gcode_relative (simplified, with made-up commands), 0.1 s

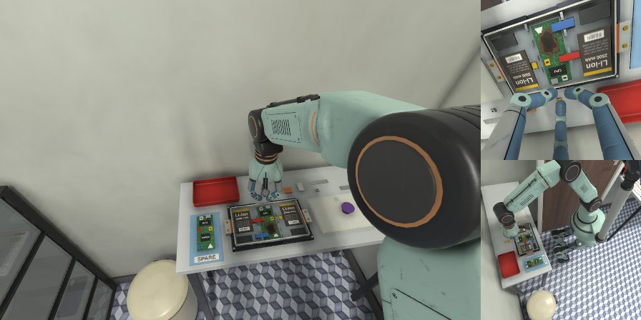R 487 178 859, -2 -4 -100, 52 86 -5, 14, tips 0 -15 147, 13 7 146, -13 7 146. Base. Camera 69 217 1390, 73 6 -68, 8 -100 0

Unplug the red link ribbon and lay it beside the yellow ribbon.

G91 G1 X-9.9 Y1.0 Z0.3 A0.4 B-0.1 C9.1 S13.6
